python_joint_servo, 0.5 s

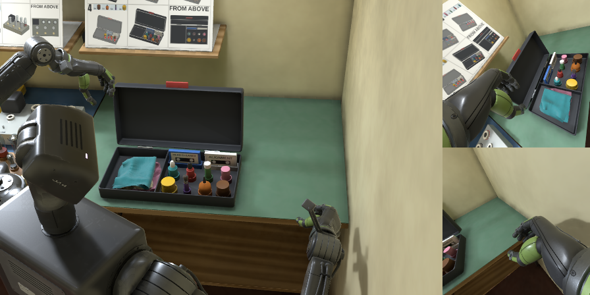R joints 17 41 -10 100 58 -45 52, 567 -242 906, 30 76 -57, 93 -36 1, 32, tips 15 23 124, 21 71 125, 4 71 125, -13 71 121, -28 73 109. L joints 87 78 -62 95 96 -71 4, 495 395 1104, 6 -15 -99, -96 27 -10, 41, tips 15 -20 124, 21 -76 125, 4 -77 125, -12 -77 122, -28 -79 109. Torso joints 400. Base. Camera -350 -648 1953, 62 46 -63, 57 -82 -4
right.servo_j([0.296, 0.708, -0.183, 1.749, 1.007, -0.793, 0.915])
right.gripper.move(0.032)
right.move_thumb(0.015, 0.023, 0.124)
right.move_index(0.021, 0.071, 0.125)
right.move_middle(0.004, 0.071, 0.125)
right.move_ring(-0.013, 0.071, 0.121)
right.move_little(-0.028, 0.073, 0.109)
left.servo_j([1.516, 1.356, -1.088, 1.655, 1.682, -1.245, 0.069])
left.gripper.move(0.041)
left.move_thumb(0.015, -0.020, 0.124)
left.move_index(0.021, -0.076, 0.125)
left.move_middle(0.004, -0.077, 0.125)
left.move_ring(-0.012, -0.077, 0.122)
left.move_little(-0.028, -0.079, 0.109)
torso.move(0.400)
base.move(0.000, 0.000, 0.000)

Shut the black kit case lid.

right.servo_j([0.293, 0.708, -0.181, 1.751, 1.008, -0.792, 0.915])
right.move_index(0.021, 0.070, 0.125)
right.move_ring(-0.013, 0.070, 0.121)
right.move_little(-0.028, 0.072, 0.109)
left.servo_j([1.664, 1.035, -1.183, 1.455, 1.397, -1.356, 0.492])
left.gripper.move(0.036)
left.move_thumb(0.015, -0.024, 0.124)
left.move_index(0.021, -0.073, 0.125)
left.move_middle(0.004, -0.074, 0.125)
left.move_ring(-0.012, -0.075, 0.122)
left.move_little(-0.028, -0.076, 0.109)
